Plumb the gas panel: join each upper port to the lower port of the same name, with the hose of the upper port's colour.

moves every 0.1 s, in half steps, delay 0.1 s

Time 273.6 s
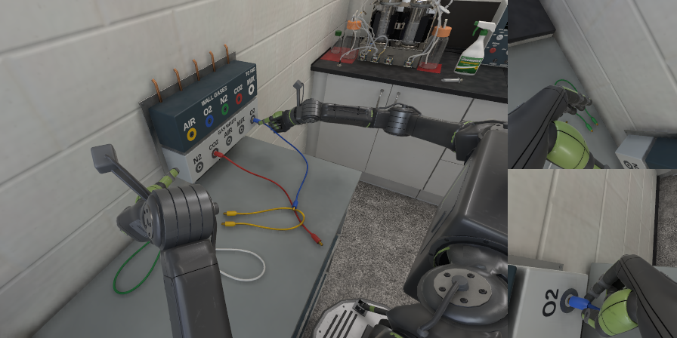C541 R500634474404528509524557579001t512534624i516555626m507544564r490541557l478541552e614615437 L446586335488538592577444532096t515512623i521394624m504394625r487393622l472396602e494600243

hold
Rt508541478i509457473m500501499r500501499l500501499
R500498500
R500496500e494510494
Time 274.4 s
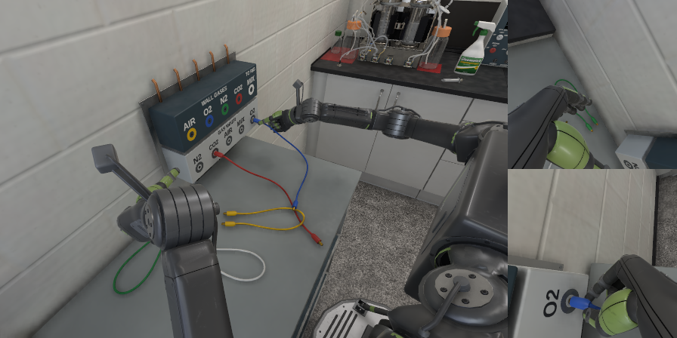C541 R500634474405529508524557579001t510534624i516556626m507545563r490542556l478542551e613617436 L446586335488538592577444532096t515512623i521394624m504394625r487393622l472396602e493600243

R479490510
R476490511
R474490511
R472490513
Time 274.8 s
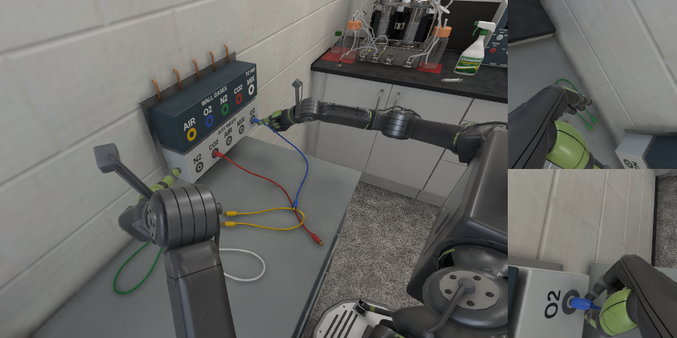C541 R499634475405529508524557578001t508535623i516556626m507545563r490542556l478542551e611617436 L447585335488537592577445532096t515512623i521394624m504394625r487393622l472396602e493600243

hold
R478484505t514533483r499501499
Rt514526487
R489476510503498507500t512522489
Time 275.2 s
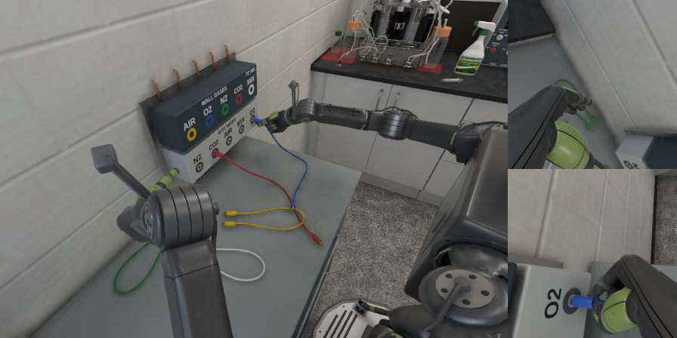C541 R497636475405531508525557578000t507551617i517551625m507545563r490543556l478542551e609617435 L446586335488538592576444532096t515512623i521394624m504394625r487393622l472396602e493600243

hold
hold
hold
R495488504501498503500i508462475
R503496499500500500500t511512495i506473485m500500502r500499502l500499501
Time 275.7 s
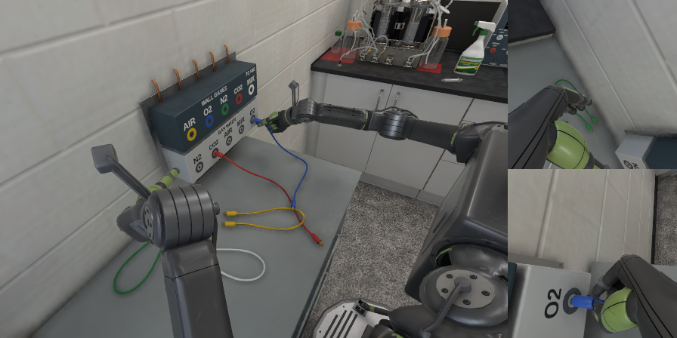C541 R497636475405530508525557578000t507550617i517550625m507545563r489543556l478542551e609617435 L446586335488538592577444532096t515512623i521394624m504394625r487393622l472396602e493600243

R503498502t509493504i501496497m500499506r500499504l501498505
Rt507479507i498515501m500497509r500498508l501497506
R503494502t508478506i498518501m500499508r500499505l501498506
Rt508480504i498514501m500499505r500499504
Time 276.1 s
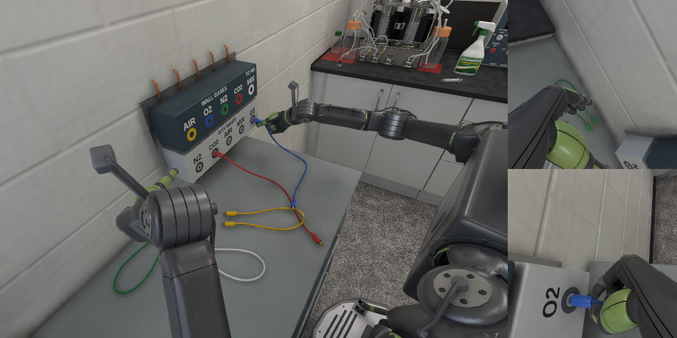C541 R497636474405531508526557578000t509542621i517552624m507543567r490541560l478540555e609617435 L446586335488538592576444532096t515512623i521394624m504394625r487393622l472396602e493600243

R503498502501498503500m499500504r500500504
R506496502t500498500m499501503r500500505l500500502
R512494500501500503500t498503500m500501502r500500505
R516492498501500503500t498504500r500500505
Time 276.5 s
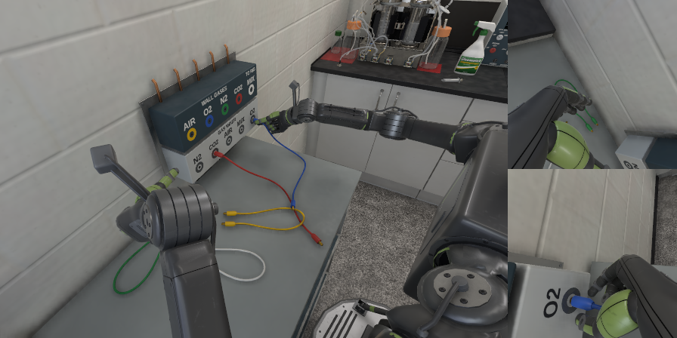C541 R498636475405530508524557578016t517523625i515566625m506543574r490540565l479539559e610617435 L446586335488538592576444532096t515512623i521394624m504394625r487393622l472396602e493600243

R514494497502500504500
R510494499
hold
Rr501500500
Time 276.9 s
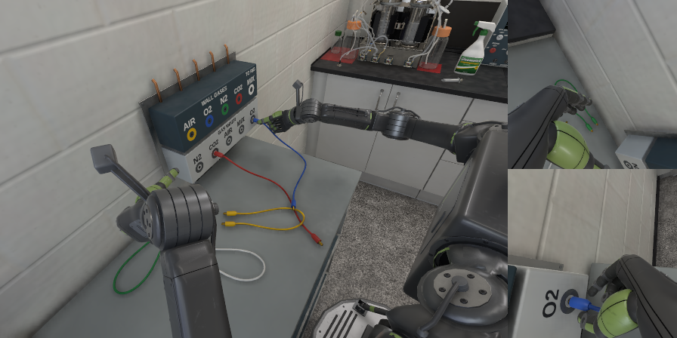C541 R500634474404528508524557579013t515527625i515566625m507543574r490540569l478539560e613618436 L446586335488538592576444532096t515512623i521394624m504394625r487393622l472396602e493600243

hold
hold
Rt500506500i500495500r499500498
Rr499500497
R506498499t500506500i501495500
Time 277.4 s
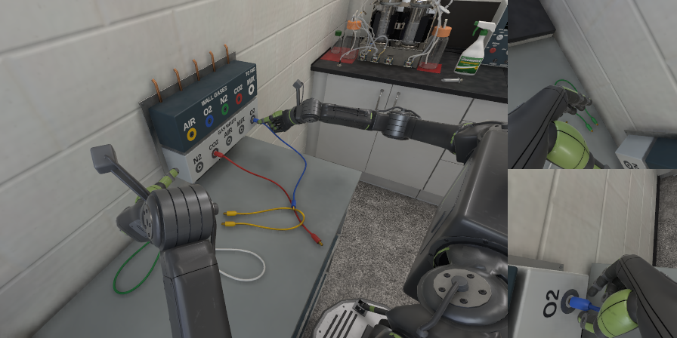C541 R500634474404528508523557579011t515528625i515566625m507543574r491540568l478539560e613618436 L446586335488538592576444532096t515512623i521394624m504394625r487393622l472396602e493600243

R504500500t500500499i501495500
Ri501495500
Ri500495500
Ri500495500
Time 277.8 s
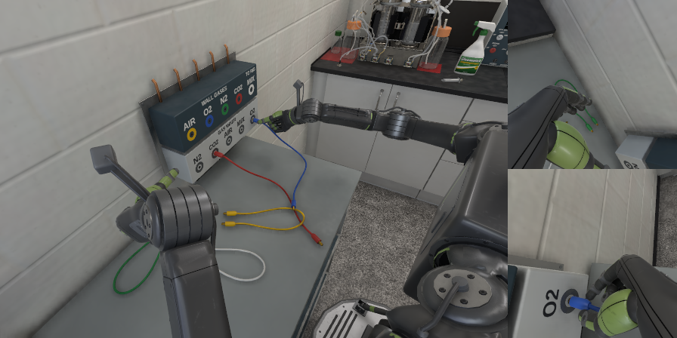C541 R500634474404528508523557579007t515529625i516559626m507543575r490540566l478539560e613618436 L446586335488538592576444532096t515512623i521394624m504394625r487393622l472396602e493600243

Ri500495500
Rt501509498i502492497m500500499
Rt502524493i504478490m500500497r500500497l501501498
Rt504536485i507468481
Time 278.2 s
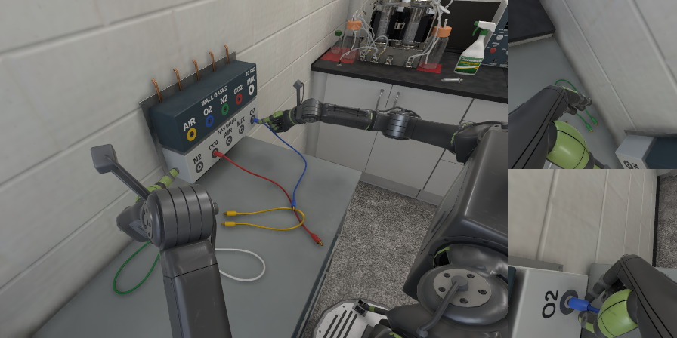C541 R500635474404528508524557579006t515529624i516555626m507543574r490540566l478539560e613618436 L446586335488538592576444532096t515512623i521394624m504394625r487393622l472396602e493600243

R503496499t505538483i507465479m500500497r500500497l501500497
Rt505539481i507464477m500500497r500500497l500500498
Rm500500497r500500497l500500498
Rt506539481i508463477m500500497r500500497l500500498
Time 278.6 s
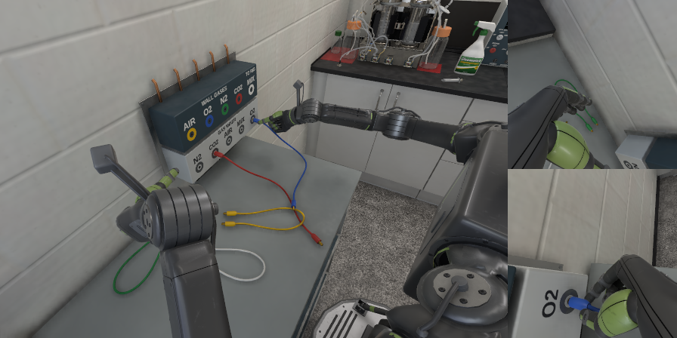C541 R500635474404528508524557579002t514532624i516554625m507543570r490540563l479539556e613618436 L446586335488538592576444532096t515512623i521394624m504394625r487393622l472396602e493600243

Rm500500497r500500497l501501498
hold
Rt506539481i508462477m500500497r500501497l500501498
hold
